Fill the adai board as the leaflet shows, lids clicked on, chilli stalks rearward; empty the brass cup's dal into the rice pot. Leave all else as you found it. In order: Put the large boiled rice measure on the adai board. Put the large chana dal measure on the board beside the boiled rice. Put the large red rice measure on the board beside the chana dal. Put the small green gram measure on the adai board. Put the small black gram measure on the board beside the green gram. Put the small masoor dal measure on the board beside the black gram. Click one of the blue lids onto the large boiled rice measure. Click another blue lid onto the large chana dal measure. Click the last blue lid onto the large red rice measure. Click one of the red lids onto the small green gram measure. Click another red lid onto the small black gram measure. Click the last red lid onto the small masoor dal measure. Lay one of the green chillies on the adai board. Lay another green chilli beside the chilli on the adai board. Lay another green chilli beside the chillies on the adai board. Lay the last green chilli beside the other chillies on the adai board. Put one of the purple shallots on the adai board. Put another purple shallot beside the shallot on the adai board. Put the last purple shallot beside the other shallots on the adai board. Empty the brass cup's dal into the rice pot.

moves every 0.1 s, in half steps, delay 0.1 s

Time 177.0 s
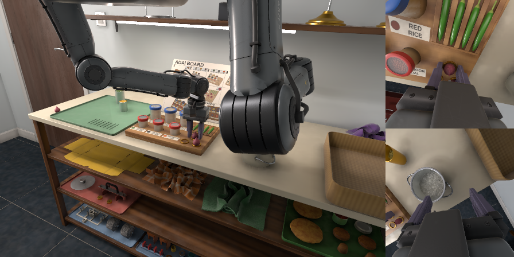C525 R572583420525594523566500425094e525531328 L507612467500600500594500465036e428538426

L500478500500498500500
L494456501500496500500
L468444511500490500500
L438442523500484500506
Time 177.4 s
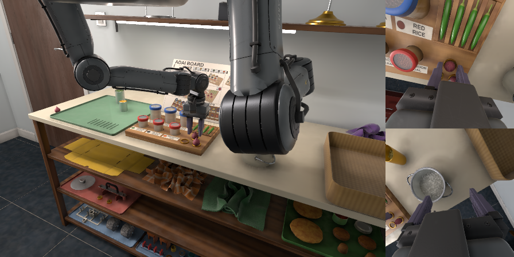C525 R572583420525594523566500425094e525531328 L505605468500600500595500468036e424539427

L407460533500478500500
L390480539498472501500
L385494542498470501500
L386500544501470502500
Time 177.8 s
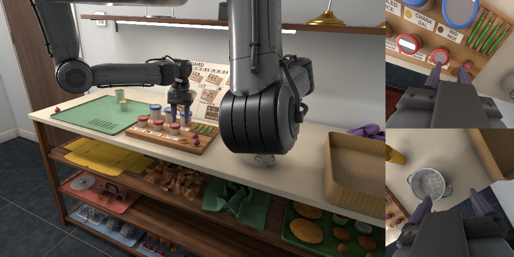C525 R572583420525594523566500425094e525531328 L485597475501600500599499486042e410540422

L385502542501472502500
L385504542500472500500
L385504542500470500500
L385504542501470502500
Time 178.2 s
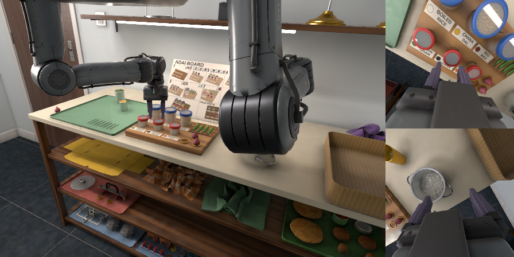C525 R572583420525594523566500425094e525531328 L459598485501600500600499507042e403540414

L386504544501472502500
L386504544501472502500
L386502544500470500500
L385502542500470500500
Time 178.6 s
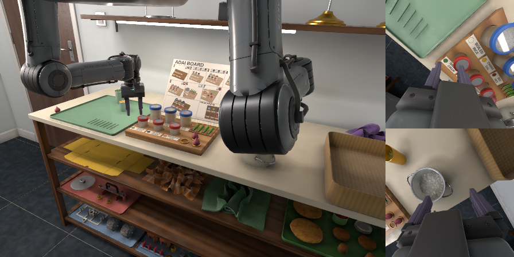C525 R572583420525594523566500425094e525531328 L434598494501600500596499529042e405539409

L388504543501472502500
L386504544499472503500
L386502544498470501500
L386502544500470500500
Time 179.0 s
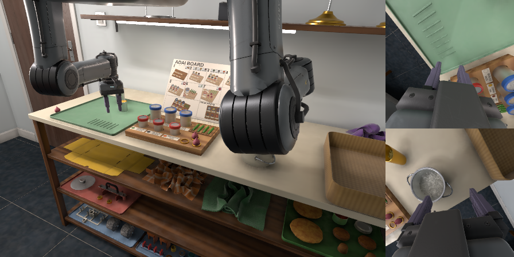C525 R572583420525594523566500425094e525531328 L408599503500600500587500550042e409540415

L386504544501472502500
L388502543501472502500
L386502544501470502500
L386502544501470502500
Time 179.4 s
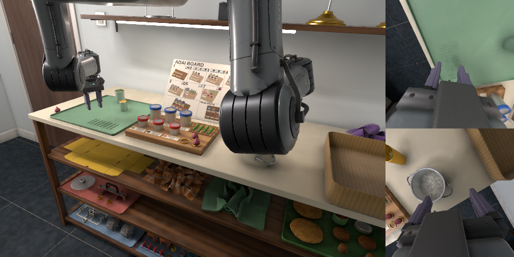C525 R572583420525594523566500425094e525531328 L383600513501600500573500568042e407540429

L386502544501472502500
L386502544500472500500
L388504543500472500500
L391508541501472502500
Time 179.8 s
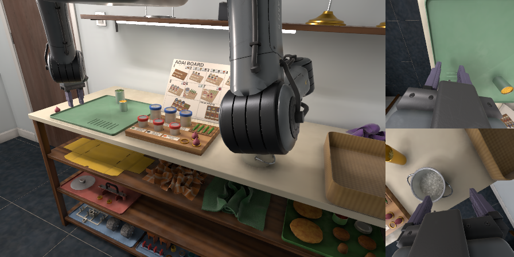C525 R572583420525594523566500425094e525531328 L361601521501600500559500581042e402537442

L414520533501478502500
L438530523501484502500
L470530512
L491522504
